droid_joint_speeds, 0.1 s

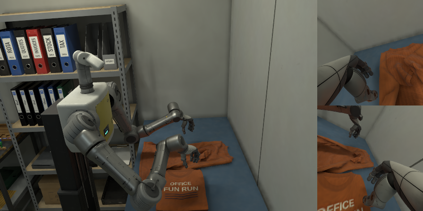R joints 45 29 -67 115 29 -63 36, 540 63 192, 5 5 -100, 60 80 7, 44, tips 14 21 134, 25 81 135, 6 81 135, -11 82 131. L joints 7 17 11 108 -4 -86 34, 536 502 151, 0 0 -100, -75 -66 0, 45, tips 14 -20 134, 25 -81 136, 6 -82 135, -11 -82 131. Torso joints 863. Base. Camera 544 -1156 1077, -11 91 -40, 99 9 -7

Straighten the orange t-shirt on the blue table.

[0.07, -0.05, -0.14, -0.11, 0.19, 0.16, -0.30, 0.57, 0.000, 0.000, 0.000, 0.000, 0.000, 0.000, 0.000, 0.000, 0.000, 0.000, 0.000, 0.000, 0.02, -0.12, 0.11, -0.07, -0.40, -0.16, 0.38, 0.56, 0.000, 0.000, 0.000, 0.000, 0.000, 0.000, 0.000, 0.000, 0.000, 0.000, 0.000, 0.000, 0.000, 0.000, 0.000, 0.00]
